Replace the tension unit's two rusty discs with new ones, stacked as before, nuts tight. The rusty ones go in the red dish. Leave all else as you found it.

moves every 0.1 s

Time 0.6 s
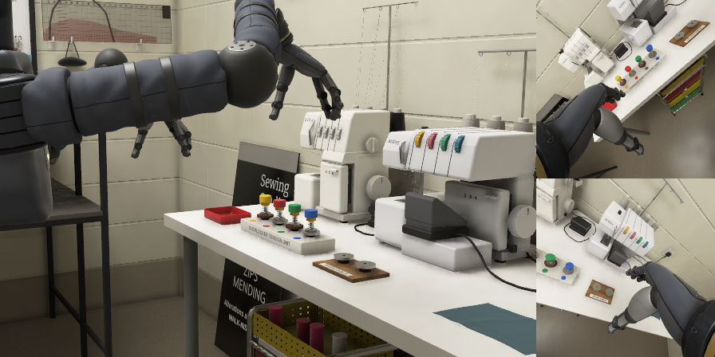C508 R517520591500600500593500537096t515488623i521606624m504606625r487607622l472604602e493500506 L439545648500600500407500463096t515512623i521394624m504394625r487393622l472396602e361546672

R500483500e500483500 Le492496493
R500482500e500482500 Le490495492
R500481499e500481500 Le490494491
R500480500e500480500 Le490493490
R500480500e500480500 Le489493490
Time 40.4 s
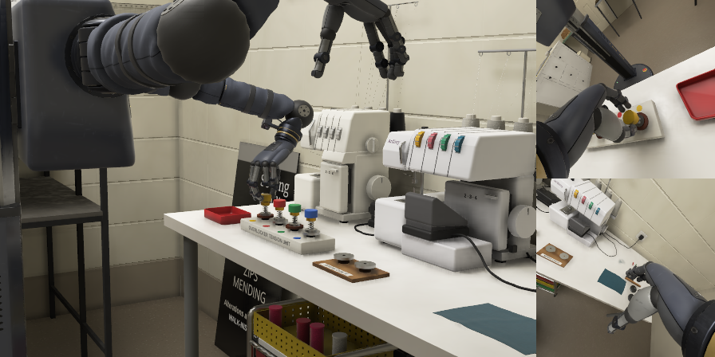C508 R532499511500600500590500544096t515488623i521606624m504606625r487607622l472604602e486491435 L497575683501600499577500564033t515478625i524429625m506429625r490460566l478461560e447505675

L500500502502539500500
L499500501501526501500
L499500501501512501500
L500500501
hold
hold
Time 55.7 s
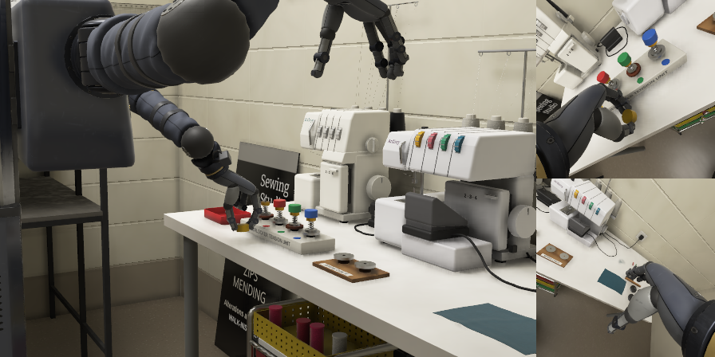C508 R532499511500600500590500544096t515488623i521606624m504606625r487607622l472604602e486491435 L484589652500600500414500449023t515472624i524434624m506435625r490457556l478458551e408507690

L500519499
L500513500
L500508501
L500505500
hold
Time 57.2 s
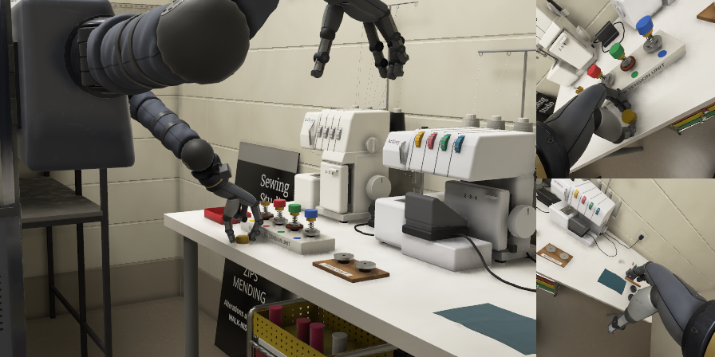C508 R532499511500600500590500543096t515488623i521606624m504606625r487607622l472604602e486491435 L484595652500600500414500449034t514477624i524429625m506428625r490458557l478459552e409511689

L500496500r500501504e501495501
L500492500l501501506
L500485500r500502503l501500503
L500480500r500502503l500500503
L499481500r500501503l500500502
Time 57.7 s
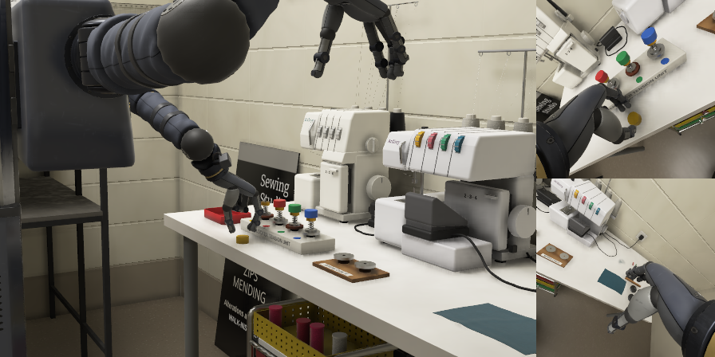C508 R532499511500600500590500544096t515488623i521606624m504606625r487607622l472604602e486491435 L484588652500600500414500449036t514478624i524428626m506428625r490461564l478460558e408508690

L500487500
L500494500i500499500r500499501
Lr500499501l501501501
Lr500499501
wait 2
Lt500503501i499496501m500503498
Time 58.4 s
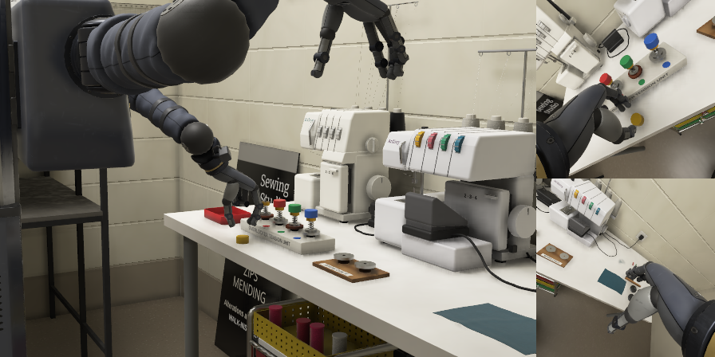C508 R532499511500600500590500544096t515488623i521606624m504606625r487607622l472604602e486491435 L484585652500600500414500449036t514478624i524427626m506428625r490460566l479461560e407507691

Lt500513502i497486502m499516488
Lt500524501i495475500m499524472
Lt501528498i493474497m500523458
Lt501521497i494482496m501512464
hold
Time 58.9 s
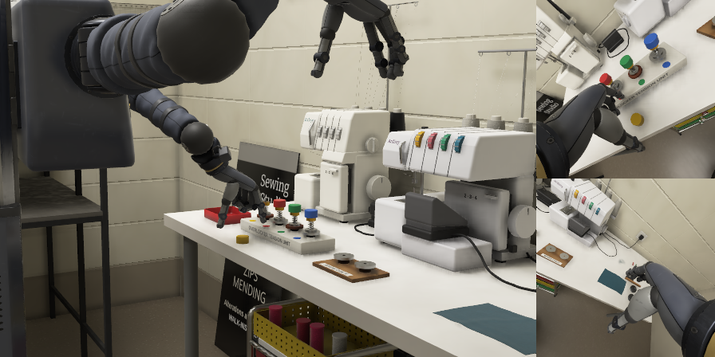C508 R532499511500600500590500544096t515488623i521606624m504606625r487607622l472604602e486491435 L484585652500600500414500449067t515508624i517397625m506456582r490460566l479461560e407507691

Lm500500493
hold
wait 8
L501496502500501500500t500493502i500508502
L502492504500502500500t500485501i500517499
L504489511500504500500t500485500i500516497
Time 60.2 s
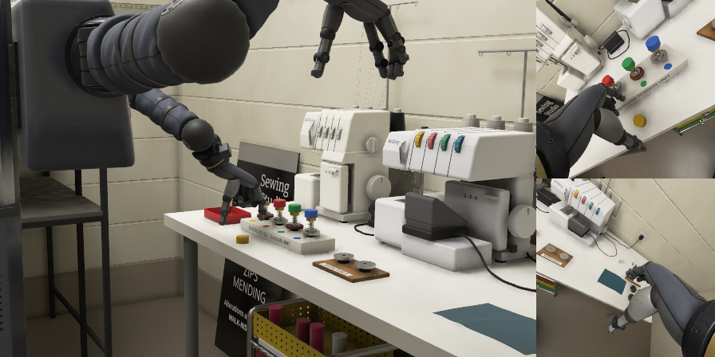C508 R532499511500600500590500544096t515488623i521606624m504606625r487607622l472604602e486491435 L485584653500600500413500450060t515505625i515404625m506456575r490460566l479461560e406506691

L507488518500507500500t500490497i500513490
L511489527500510500500t500492492i501512484e487485502
L514490533500512500500t500489485i501511487
L516490538500514500500t500490485i501510493
L516490539500514500500t501489490i500502499
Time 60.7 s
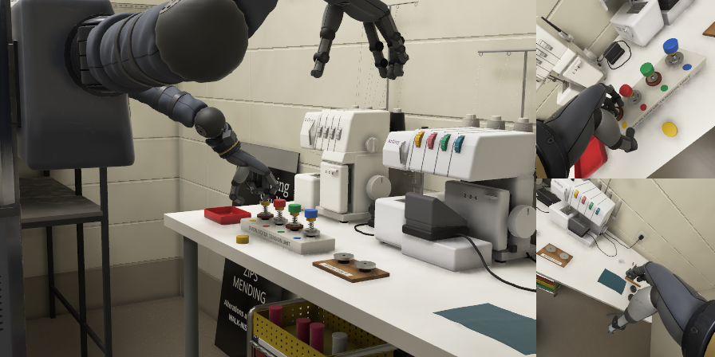C508 R532499511500600500590500543096t515488623i521606624m504606625r487607622l472604602e486491435 L491578668500600500405500468030t516485610i516426608m506456575r490460566l479461560e400499692

L515491536500513500500t500495498i500501500
L513493529500511500500t500492498i501509497m500500498r500500499l500500499
L509497521500508500500t500499499i500504500m500500499r500500501l500500499
L506500514500505499500t501498499r500500501l500499500
L503502508500503499500t501499500m500500501l500500501
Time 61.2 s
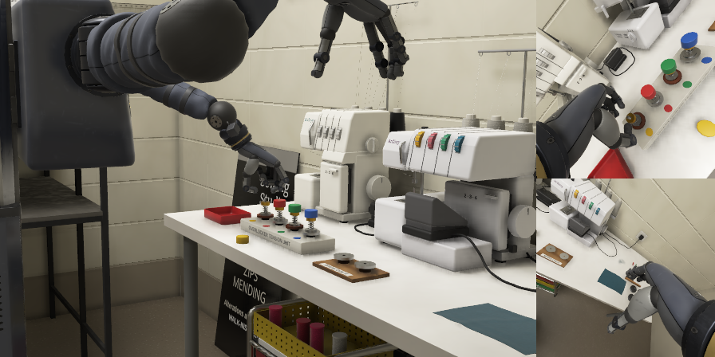C508 R532499511500600500590500543096t515488623i521606624m504606625r487607622l472604602e486491435 L497575683500600500401500485019t517478606i517431608m506456574r490460566l479461559e400495692

L501503504t500495499i501506498m500500499r500500499l500500499
Lt500499500i500499500m500500501r499500500l500501500
hold
Lm500500501l500500501
Li500499500
Lr501500500
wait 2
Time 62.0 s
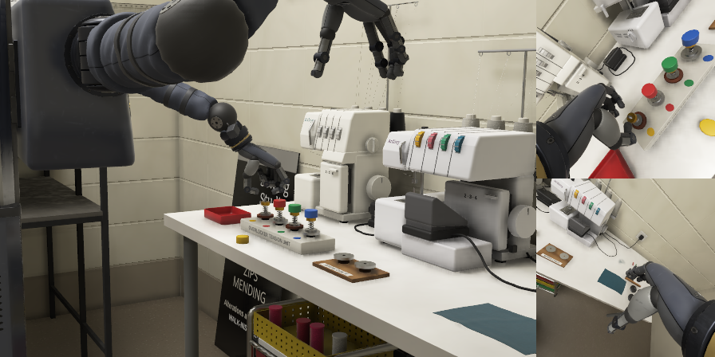C508 R532499511500600500590500544096t515488623i521606624m504606625r487607622l472604602e486491435 L497576683500600500401500486018t517476606i517430607m506456574r490460566l478461560e400496692

L499502500
L499506501
L500510501
L500513501
L500512500
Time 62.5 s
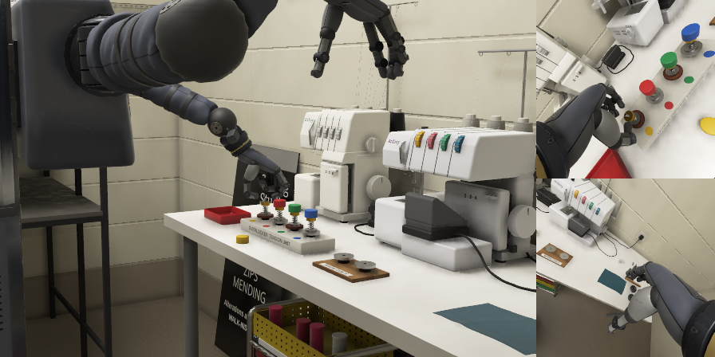C508 R532499511500600500590500544096t515488623i521606624m504606625r487607622l472604602e486491435 L497579684500600500401500486018t517476606i517430607m506456574r490460566l478461560e401497692

L500509500e505499500
L500505500e503497500
L500502500e501499500
Le500501500
hold
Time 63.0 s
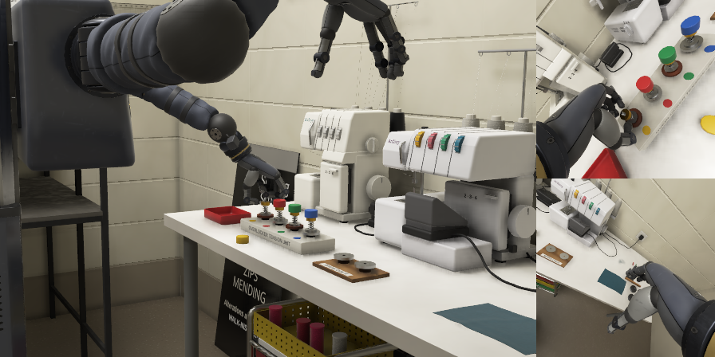C508 R532499511500600500590500544096t515488623i521606624m504606625r487607622l472604602e486491435 L497583684500600500401500486018t517476606i517430607m506456574r490460566l478461560e402497692

hold
hold
Lt500495500i500505500
hold
Lt501496500i501505500
Li501505500
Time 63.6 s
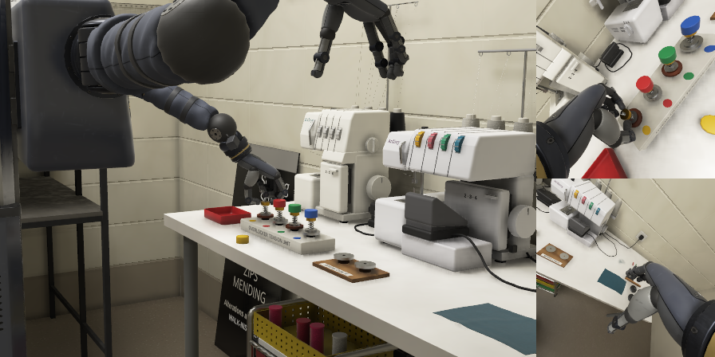C508 R532499511500600500590500544096t515488623i521606624m504606625r487607622l472604602e486491435 L497583684500600500401500486011t517472606i517434608m506457574r490460566l478461560e402497692

Lt500499500i500505500
Lt500498500i499500500
Lt500497500i500499500
Lt500496500
Lt500500499i500503499l500500499
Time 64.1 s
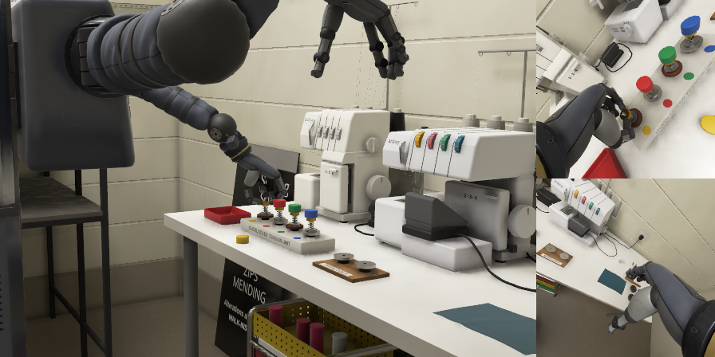C508 R532499511500600500590500544096t515488623i521606624m504606625r487607622l472604602e486491435 L497583684500600500401500486008t517469607i518435608m506456574r490460566l478461560e402497692

Lt500499498i501506498m500500497r500500497l501500497
hold
Lt501497499m500500497r500500497l501499497
Lm500500497r500500497l501500497
Lm500500497l500500498
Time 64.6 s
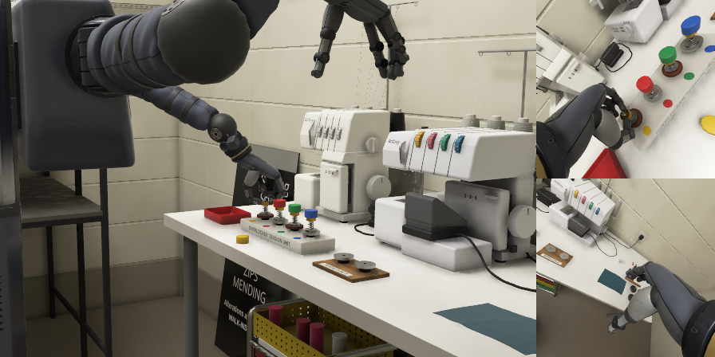C508 R532499511500600500590500543096t515488623i521606624m504606625r487607622l472604602e486491435 L497583684500600500401500486007t518469606i518437608m506456570r491460562l479461556e402497692

Lm500500497r500500497l500500498
Lm500500497l500499498
L500499500
L500497500t500498499m500500497r499499498
L500495500
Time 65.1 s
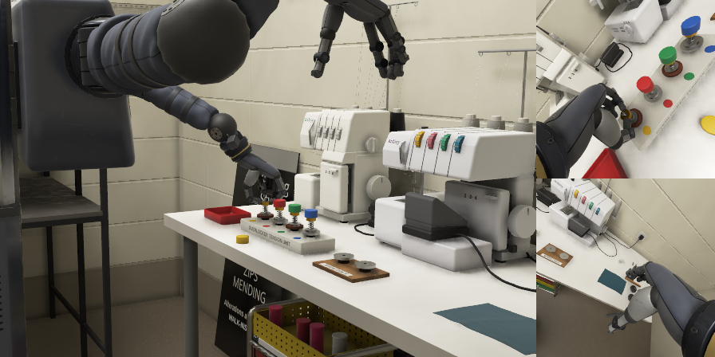C508 R532499511500600500590500544096t515488623i521606624m504606625r487607622l472604602e486491435 L497582684500600500401500486007t518469606i518437608m506456566r490460559l479460553e402497692

L499492500m500499498l500499499
L499489500
L500486500r500499499
L498482497500502500500
L494479493500504500500
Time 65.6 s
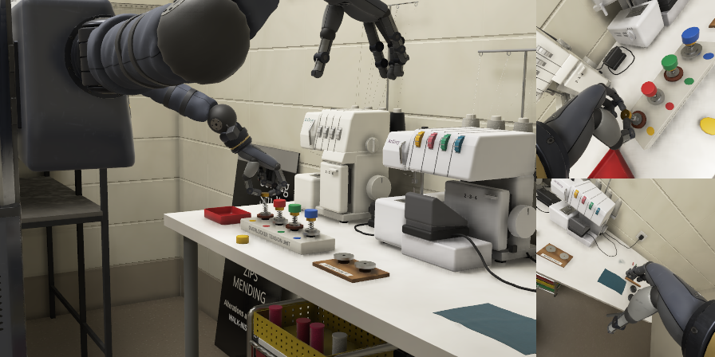C508 R532499511500600500590500544096t515488623i521606624m504606625r487607622l472604602e486491435 L497576683500600500401500487008t518469606i518437608m506455564r490459558l479459552e400495692

L488482487500506500500
L481490478500510500500
L475499472500514500500
L471505468500516501500
L472515469500515501500
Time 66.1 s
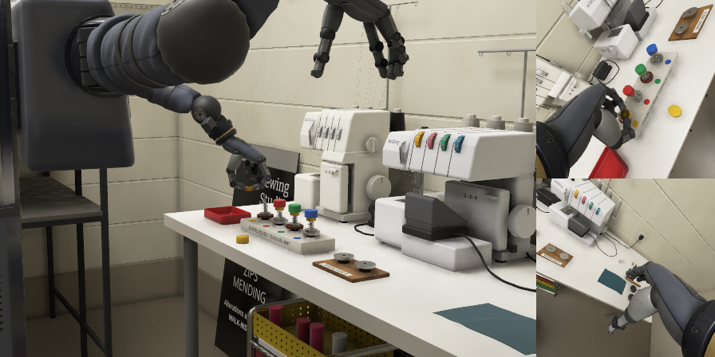C508 R532499511500600500590500544096t515488623i521606624m504606625r487607622l472604602e486491435 L486572671500600500400500507008t518469606i518437608m506455564r490459558l479459552e389494691

L478528475499513500500e495504500
L485539483499509500500
L492543491500505500500
L496540495
L499531499
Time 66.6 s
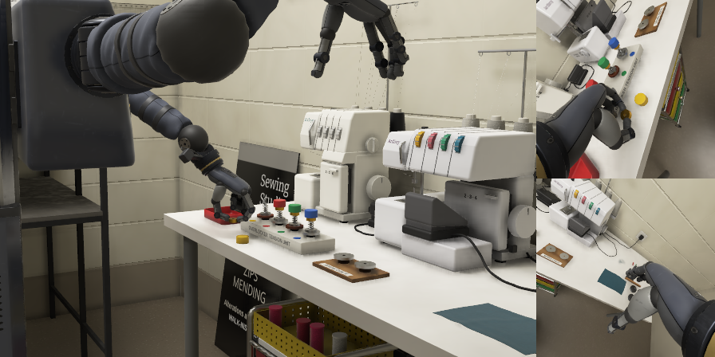C508 R532499511500600500590500543096t515488623i521606624m504606625r487607622l472604602e486491435 L479591663500600500402500522008t518469606i518437608m506455564r490459558l479459552e392500691

L500523500
L500516500
L500510500
L500506500
hold
